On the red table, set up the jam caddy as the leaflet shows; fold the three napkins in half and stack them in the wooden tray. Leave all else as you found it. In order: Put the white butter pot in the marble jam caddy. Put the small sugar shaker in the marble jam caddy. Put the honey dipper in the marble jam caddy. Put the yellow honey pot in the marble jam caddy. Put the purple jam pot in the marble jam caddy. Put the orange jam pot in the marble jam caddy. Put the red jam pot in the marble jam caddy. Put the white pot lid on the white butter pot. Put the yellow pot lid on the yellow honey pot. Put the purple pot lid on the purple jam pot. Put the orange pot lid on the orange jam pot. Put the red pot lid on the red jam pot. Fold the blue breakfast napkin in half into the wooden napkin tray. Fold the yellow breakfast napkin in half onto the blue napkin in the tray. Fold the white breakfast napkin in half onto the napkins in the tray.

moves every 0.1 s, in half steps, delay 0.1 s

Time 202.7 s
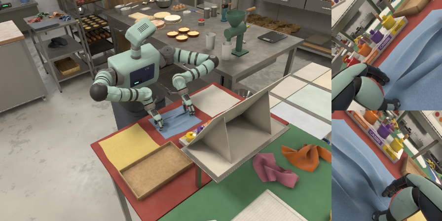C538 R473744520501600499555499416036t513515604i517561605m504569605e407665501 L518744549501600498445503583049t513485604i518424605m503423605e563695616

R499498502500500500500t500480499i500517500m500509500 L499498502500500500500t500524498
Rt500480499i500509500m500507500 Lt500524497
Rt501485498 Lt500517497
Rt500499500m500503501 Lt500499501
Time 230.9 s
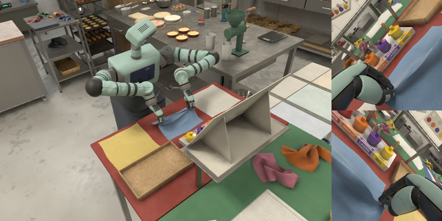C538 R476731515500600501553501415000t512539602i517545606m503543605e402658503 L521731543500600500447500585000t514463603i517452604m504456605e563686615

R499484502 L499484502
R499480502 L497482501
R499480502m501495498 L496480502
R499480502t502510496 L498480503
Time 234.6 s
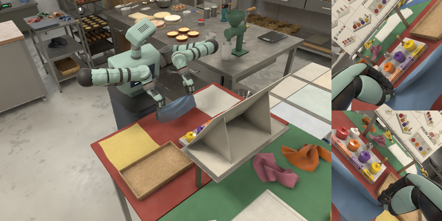C538 R477706514500600500558500419000t513539603i520545606m503543605e394647509 L520706545500600499442500581000t513463603i517452604m504456605e560668616

hold
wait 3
B500496500
B501487500
B502476500
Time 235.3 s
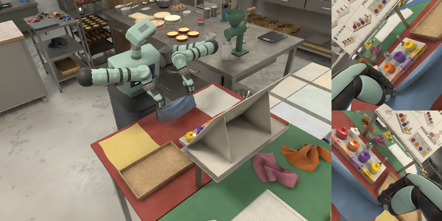C538 R476706513499600500558500419000t513539603i520545606m503543605e392647507 L519706544500600499442501581000t513463603i517452604m504456605e558668614

B503464500
B503455500
B504447500
B504441500
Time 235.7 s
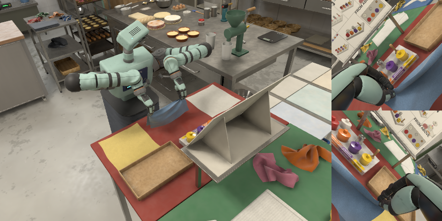C538 R460706500500600500558500419000t513539603i520545606m503543605e376648494 L503706530500600499442500581000t513463603i517452604m504456605e543668601

R499496502 B505438500
B505438500
B504439500
B504441500
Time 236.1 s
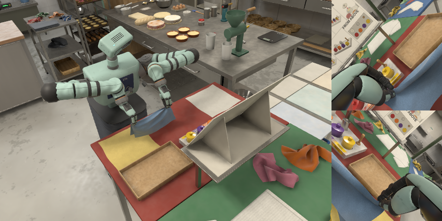C538 R439706482500600500558500419000t513539603i520545606m503543605e356647477 L482706512500600500442500581000t513463603i517452604m504456605e522668584

B504447500
B503455500
B503465499
B502475500
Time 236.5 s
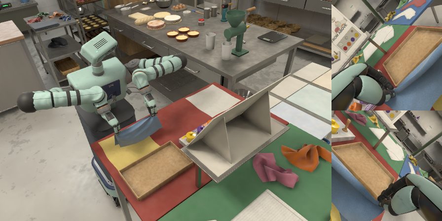C538 R423706468500600500558500419000t513539603i520545606m503543605e340647463 L465705499500600500442500581000t513463603i517452604m504456605e507668571

B501487500
hold
hold
hold
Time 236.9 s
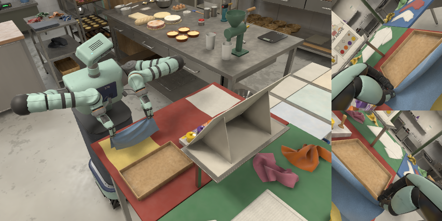C538 R421706467500600500558500419000t513539603i520545606m503543605e338647461 L464706497500600499442500581000t513463603i517452604m504456605e504668568

hold
hold
hold
hold
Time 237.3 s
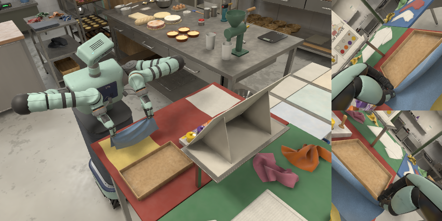C538 R421706466500600500558500419000t513539603i520545606m503543605e338647461 L463706497500600500442500581000t513463603i517452604m504456605e504668568

hold
hold
hold
hold
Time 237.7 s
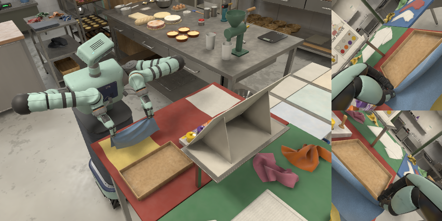C538 R421706467500600500558500419000t513539603i520545606m503543605e338647461 L464706497500600499442500581000t513463603i517452604m504456605e504668568

hold
hold
hold
R504500498 L504502498
R507506492502500501500 L507506492502500501500
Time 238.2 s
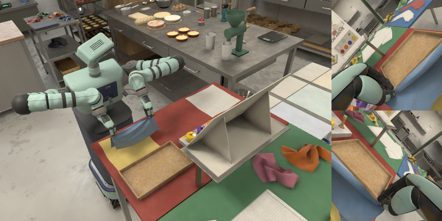C538 R421706467500600500558500419000t513539603i520545606m503543605e338648461 L464706497500600499442501581000t513463603i517452604m504456605e504668568

R510510487 L510510487
R515512483502500501500 L515512483502500501500
R518516481502500501500 L518514481503500502500
R519518479503500502500 L519518479503500502500
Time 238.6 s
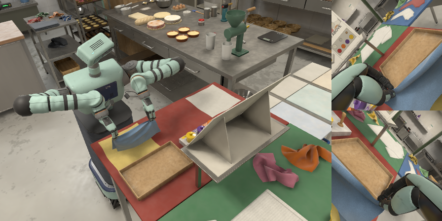C538 R424709463499600502558502419000t513539603i520545606m503543605e341650460 L467709494499600501442498581000t513463603i517452604m504456605e505672567

R519518476 L518518478503500502500
R519518476502500501500 L520518477503500502500
R519516476503500502500 L521516475
R521516475503500502500 L520516474502500501500
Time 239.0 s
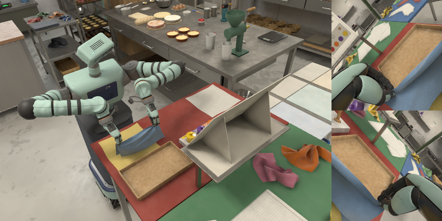C538 R429714457497600504558506419000t513539603i520545606m503543605e345653458 L472714488497600505442494581000t513463603i517452604m504456605e505676564

R521514475502500501500 L520514474503500502500
R520512474503500502500 L520512474503500502500
R519510472503500502500 L521510473502500504500
R521510473503500502500 L521508473502500504500
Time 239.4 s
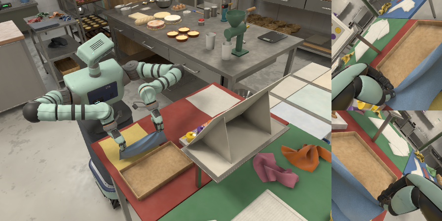C538 R434717451495600508558509419000t513539603i520545606m503543605e350656457 L476717482495600508442491581000t513463603i517452604m504456605e504680561

R522508471503500502500 L521508473503500502500
R521508473 L521508473
R519508472502500501500 L521510473502500501500
R521510473503500502500 L521512473503500502500
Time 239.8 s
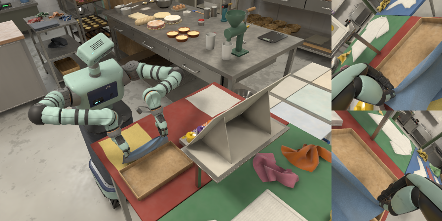C538 R439720444493599510558513420000t513539603i520545606m503543605e355659456 L481720475493599511442487580000t514463603i517452604m504456605e502683557

R521512473 L521512473
R519514472502500501500 L520514474502500501500
R518516473 L519516476
R519518476500500500500 L517516475499500502500
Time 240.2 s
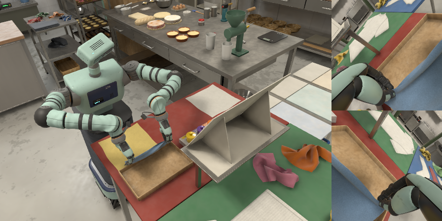C538 R443724438491599513558516420000t513539603i520545606m503543605e360664456 L486724469491599513442484580000t514463603i517452604m504456605e500686552

R519518476502500501500 L519516476500500500500
R517518475 L519518476502498501500
R517516475500500500500 L517518475
R518518478 L517516475
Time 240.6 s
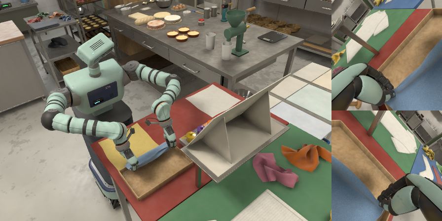C538 R448728432490598515558518420000t513539603i520545606m503543605e366668456 L490728462490598515442482579000t514463603i517452604m504456605e496689547

R518518478 L518518478
R516518477 L518520478
R516520477 L518518478
R519518476 L516518477
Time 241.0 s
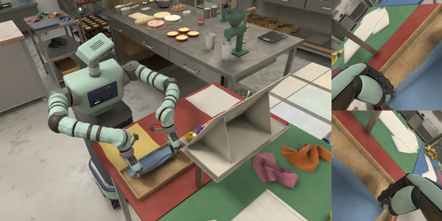C538 R452733426490598515558518420000t513539603i520545606m503543605e371674457 L495733457489598515442482579000t514463603i517452604m504456605e493692543

R518520478 L516520477
R515520479 L518520478
R514516480 L514516480
R512512484 L509512484
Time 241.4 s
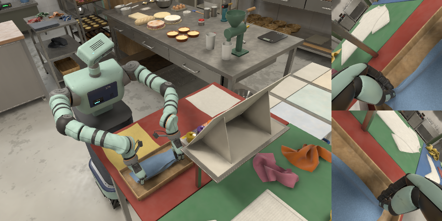C538 R456738420490598515558518420000t513539603i520545606m503543605e378679459 L499738451489598515442482579000t514463603i517452604m504456605e487694538

R509510489 L508508491
R504508493 L506506494
R503504495 L505504496
R501502498 L501502498
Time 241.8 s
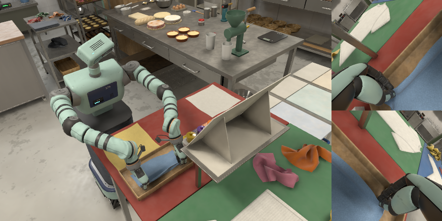C538 R458741417490598514558517420000t513539603i520545606m503543605e382683461 L501741448490598515442482580000t514463603i517452604m504456605e484695535

R499498502 L499498502
hold
L498496503
hold
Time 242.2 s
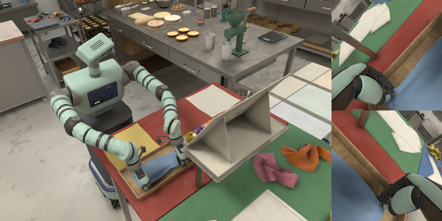C538 R459741417490599514558517420000t513539603i520545606m503543605e382683461 L501742447490598514442482580000t514463603i517452604m504456605e483695534

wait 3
L497496505
R495496504 L496496507
hold
hold
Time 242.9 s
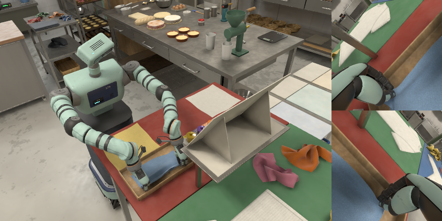C538 R459741417490599514558517420000t513539603i520545606m503543605e382683461 L501741447490598514442483580000t514463603i517452604m504456605e483695535

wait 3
Rt501509496i497489495m501496497 Lt501489496i500506498m500505498
Rt500500499i498497498m500502499 Lt500498498i500501499m500499499
Rt500489502i498506500m500509500 Lt499509501i500495501m500492500
Rt499484502i498511500m500511500 Lt499513501i500493501m500489500
Rt500484502i498510499m500510500 Lt499514501i501493501m500490500
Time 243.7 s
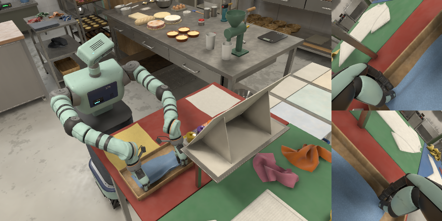C538 R459741417490599514558517420006t513531604i519550606m503550605e382683461 L501741447490598514442483580008t513470604i517448605m504450605e483695535

Rt500491501m500508501 Lt500508501m500492501
Rt500497500i500502500m500506501 Li500499500
Lm499496501
hold
hold
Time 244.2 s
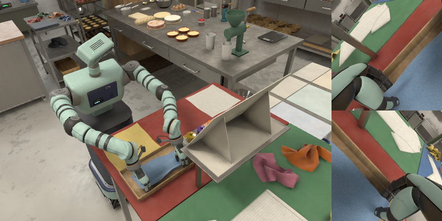C538 R459741417490599514558517420020t513523604i518556606m504556605e382683461 L501741448490599514442483580021t513478605i517445605m503444605e483695535

hold
R498494503 L498486503
R496490502 L496474507
R495484504 L493462512t500499500m501500500
R495480509m500501500 L487452518t500501500i500498500m501500500
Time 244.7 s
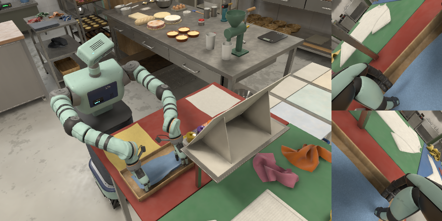C538 R459740417490599514558517420021t513523604i518556606m504558605e381682461 L501738448490598514442483580022t513478605i517445605m503442606e485693536

R494476510m500498500 L477450528497502498500
R492476509 L468452539493502496500t500503500i500497500m500499500
R493476512m500498500 L464460546491500495500t500503500i500497500m500498500
R492476514 L460468549491500495500
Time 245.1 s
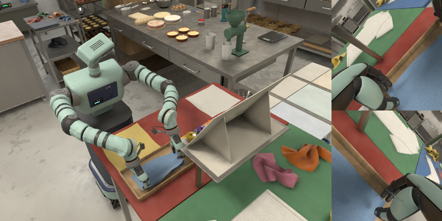C538 R458736418490599514558517420020t513523604i518556606m504556605e379678460 L496728454493599510442488581025t513479605i518442605m504442606e494690545

R490480517498500499500 L456474551495500497500t500503500i500497501m500497500
R487484518497500498500 L455480553497500498500i500498501m500498500
R486486520497500498500 L454488552497500498500t500502500i500498500m500498500
R485490521497500498500 L454494552498500499500
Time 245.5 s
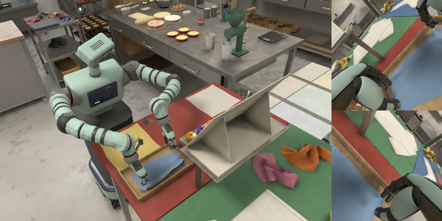C538 R456732421491599512558515420020t513523604i518556606m504556605e375674458 L487723465497600504442494581031t512482605i518439606m504439606e501688554

R487492522497500498500 L454496552500500500500t500502500i500499500m500498500
R487492522497500498500 L455498550500500500500i500499500
R487494522497500498500 L455498550498500499500t500502500i500498500
R485494521497500498500 L454496552m500499500
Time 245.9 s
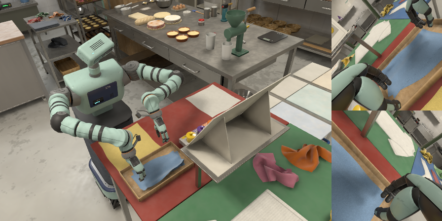C538 R454731426493599509558511419020t513523604i518556606m504556605e370671457 L477723476498600502442497581034t512484605i518438606m504437606e504685559

R485494521 L454496552500500500500t500502500i500498500m500498500
R485496521499500497500 L456498548500500500500
R487496518 L459498543500500500500i500499500
R489496515498500499500 L465498537501500498500t500502500i500499500
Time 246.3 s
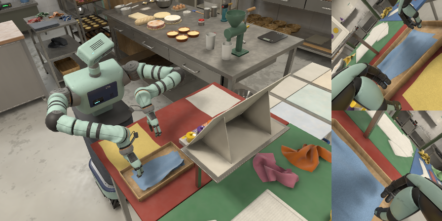C538 R451731430495600507558509419020t513523604i518556606m504556605e366669456 L468723487499600501442499581038t512485605i518436606m504435606e505682562

R492496514 L473498531501500498500
R493496512 L479498525500500500500
R493498508 L484498516
R495498504498500499500 L490496510500500500500
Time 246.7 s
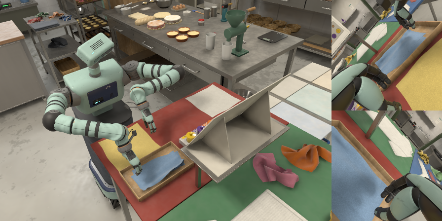C538 R449731433495600506558508419020t513523604i518556606m504556605e364668456 L462723493500600500442500581040t512487605i518435606m504435606e505680562

L494496506
hold
hold
hold
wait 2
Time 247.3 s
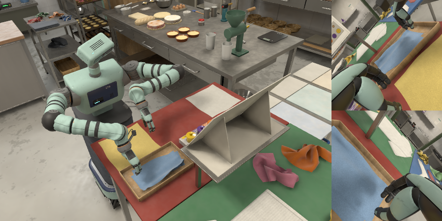C538 R449731433496600506558507419020t513523604i518556606m504556605e364668456 L462723494500600500442500581040t512487605i518435606m504435606e505679562

R499498502 L498498499
hold
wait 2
R502502501498500499500
R507508500497500498500
